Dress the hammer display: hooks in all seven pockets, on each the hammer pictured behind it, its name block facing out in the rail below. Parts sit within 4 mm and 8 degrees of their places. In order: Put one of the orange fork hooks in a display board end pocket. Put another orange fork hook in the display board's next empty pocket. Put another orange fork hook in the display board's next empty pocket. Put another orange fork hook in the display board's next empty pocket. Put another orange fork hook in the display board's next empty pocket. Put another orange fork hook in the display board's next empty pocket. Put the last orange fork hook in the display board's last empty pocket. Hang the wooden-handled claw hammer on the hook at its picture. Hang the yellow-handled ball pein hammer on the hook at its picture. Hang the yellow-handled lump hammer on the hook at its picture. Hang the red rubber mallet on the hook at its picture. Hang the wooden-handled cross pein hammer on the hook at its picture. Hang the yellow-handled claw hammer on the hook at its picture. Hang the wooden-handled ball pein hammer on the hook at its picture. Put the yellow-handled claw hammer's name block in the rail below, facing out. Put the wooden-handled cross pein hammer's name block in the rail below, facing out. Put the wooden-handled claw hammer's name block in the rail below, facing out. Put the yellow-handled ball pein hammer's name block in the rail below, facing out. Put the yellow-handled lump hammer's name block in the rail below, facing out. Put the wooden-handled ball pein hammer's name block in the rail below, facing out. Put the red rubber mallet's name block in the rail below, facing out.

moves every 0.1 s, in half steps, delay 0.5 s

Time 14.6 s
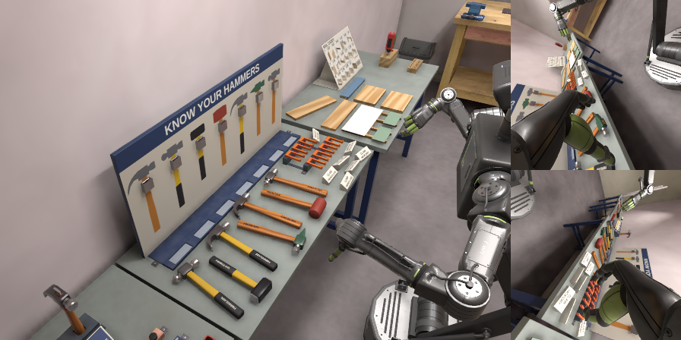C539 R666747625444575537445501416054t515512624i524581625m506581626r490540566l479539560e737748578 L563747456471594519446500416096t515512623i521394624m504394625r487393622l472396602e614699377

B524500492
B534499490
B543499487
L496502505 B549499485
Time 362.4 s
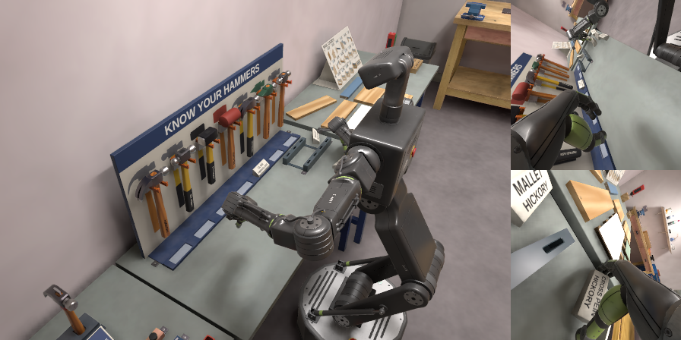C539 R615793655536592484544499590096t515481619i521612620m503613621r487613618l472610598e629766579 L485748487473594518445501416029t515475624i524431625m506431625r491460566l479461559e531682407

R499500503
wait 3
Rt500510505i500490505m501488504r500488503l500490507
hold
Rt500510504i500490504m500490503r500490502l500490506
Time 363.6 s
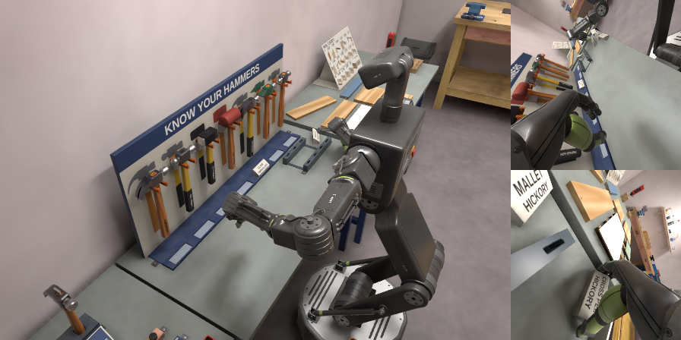C539 R615793655536592484544499590096t515489623i521605624m504603625r487602621l472602604e629766579 L485748487473594518445501416029t515475624i524431625m506431625r491460566l479461559e531682407

R503502501t501529504i499484504m500487500r500499500l500500501
Rt501527503i499481505m500486500r500498500l500498501
hold
hold
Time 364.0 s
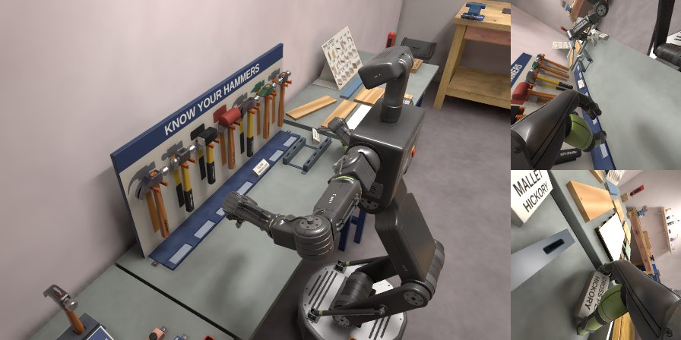C539 R615793655536592484544499590096t515489623i521605624m504602626r487599621l472599605e629766579 L485749487473594518445501416029t515475624i524431625m506431625r491460566l479461559e531682407

hold
R502482499
R502458499
R501440502
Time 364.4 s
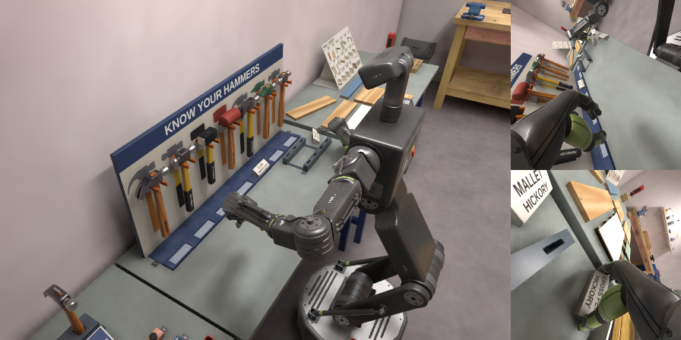C539 R615793656536592484543499590096t515493624i521606624m504603625r487598621l472597606e629766579 L485748487473594518445501416029t515475624i524431625m506431625r491460566l479461559e531682407

R499436503500498500500
R494444501500488500500e505496522
R484454499500476500500
R470466498500462500500
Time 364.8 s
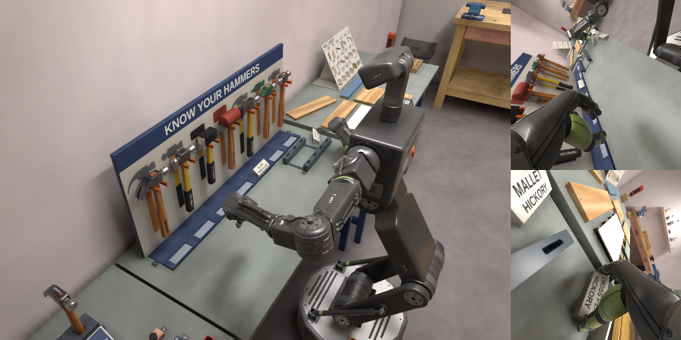C539 R615790655536592484543499590096t515492624i521605624m503602625r487598621l473594607e628766580 L485749487473594518445501416029t515475624i524431625m506431625r491460566l479461559e531682407

R455474496500452500500
R444482495500444500500
R438488494498440501500t499528503m501489500
R435490491498438501500e527498509
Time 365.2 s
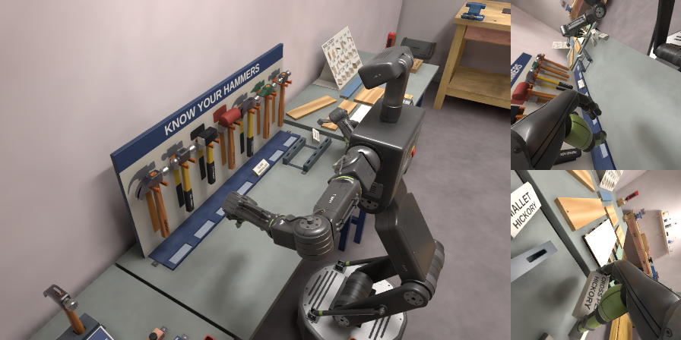C539 R614778656537592487538498593096t515492624i521605624m503601626r487598621l473594607e629765584 L485749487473594518445501416029t515475624i524431625m506431625r491460566l479461559e531682407

R435492491500438500500e537494519
R437496492500440500500e532492519
R437498492499440503500e524492517
R436498490499438503500
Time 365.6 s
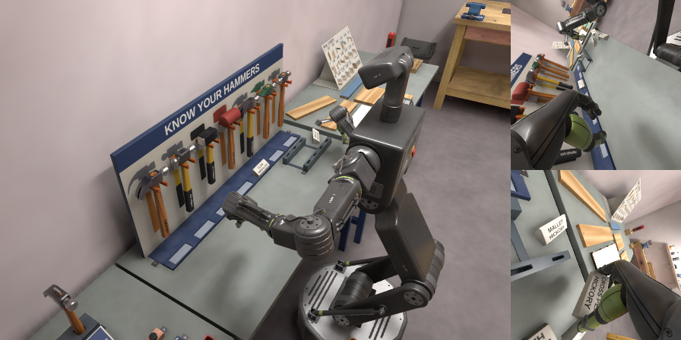C539 R603773655539592501501498600096t515492624i521605624m503601625r487598621l473594607e632765584 L485748487473594518445501416029t515475624i524431625m506431625r491460566l479461559e531682407

R436498490498438501500t502529504m501489500
R435498493498438501500
R435500493499440503500
R437502492499440503500
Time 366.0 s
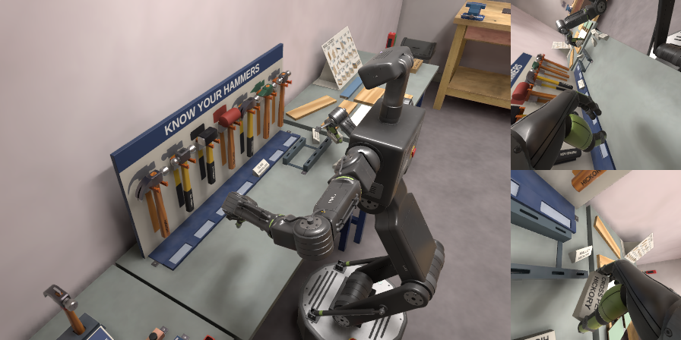C539 R589771654535592518456499590096t514491624i521604625m504601625r487598621l473594607e639764587 L485748487473594518445501416029t515475624i524431625m506431625r491460566l479461559e531682407

R439502491501438502500
R437500492501438502500
R436502490498438501500
R437502492498440501500
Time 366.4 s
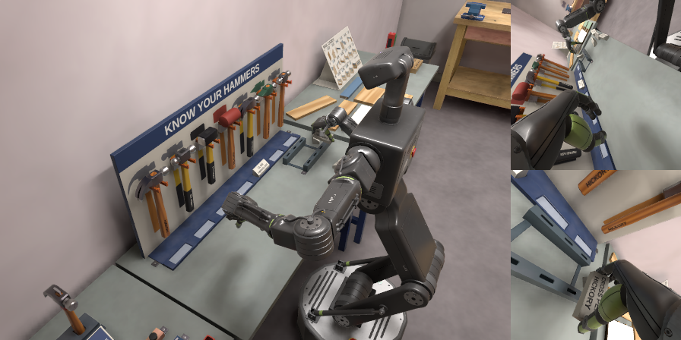C539 R574771652524592532420500560096t514491624i521604625m504601625r487598621l473595607e642762594 L485748487473594518445501416029t515475624i524431625m506431625r491460566l479461559e531682407

R437504492498440501500
R437504492498438501500e473476548
R438504494499438503500e464478543
R437506492499438503500e454476542
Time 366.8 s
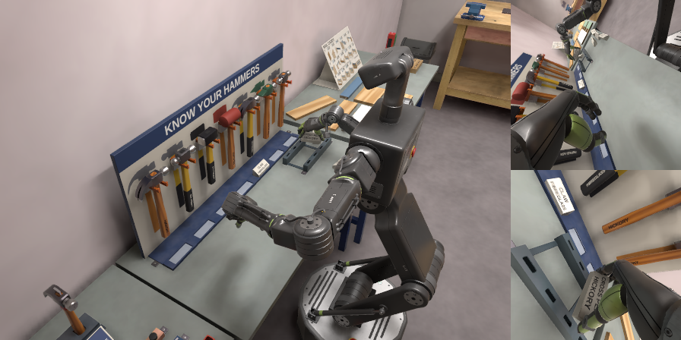C539 R560772650507592539402499519096t514491624i521604625m504601625r487598621l473595607e643757604 L485748487473594518445501416029t515475624i524431625m506431625r491460566l479461559e531682407

R437510492498438501500t503530504i498483504e443474538
R439512496500440500500e433476532
R442514496501442502500e427476524
R452518498499450503500
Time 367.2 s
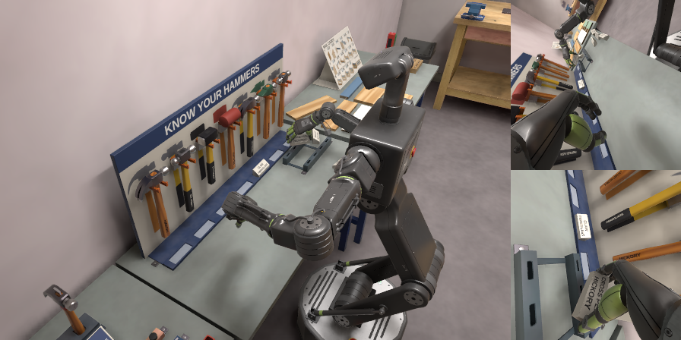C539 R545773647489592538404500473096t514490624i521604625m504601625r487598621l473595607e638752614 L485749487473594518445501416029t515475624i524431625m506431625r491460566l479461559e531682407

R462522501499458503500
R471532506500472500500
R479536511502486499500t500530504
R485528510
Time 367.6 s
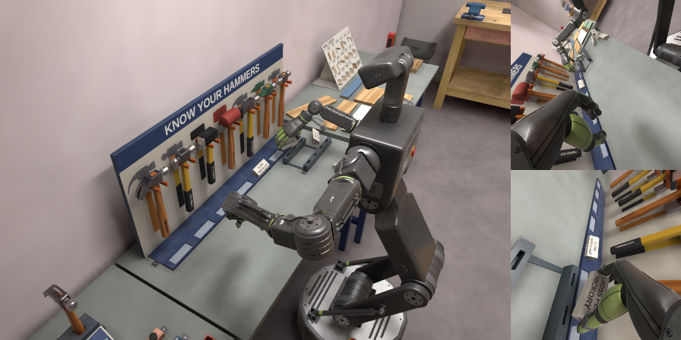C539 R531776645474592529426500433096t516490624i521604625m504601626r487598621l473595607e624747621 L485749487473594518445501416029t515475624i524431625m506431625r491460566l479461559e531682407

R492516506501498502500
R497508504
R499504503
hold
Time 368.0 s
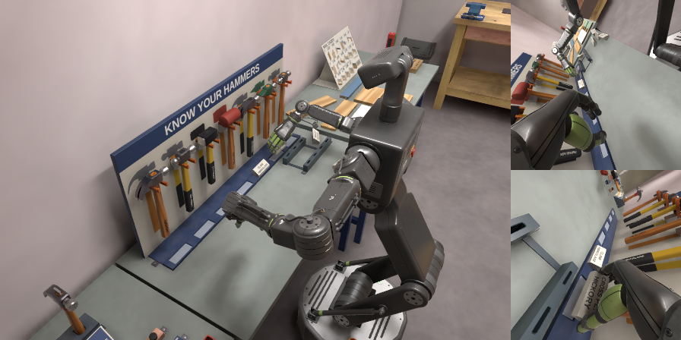C539 R522782646467592520446499416096t516490624i521604625m504601626r487598621l473595607e612743623 L485749487473594518445501416029t515475624i524431625m506431625r491460566l479461559e531681407

hold
hold
hold
Rt499530504m502490500
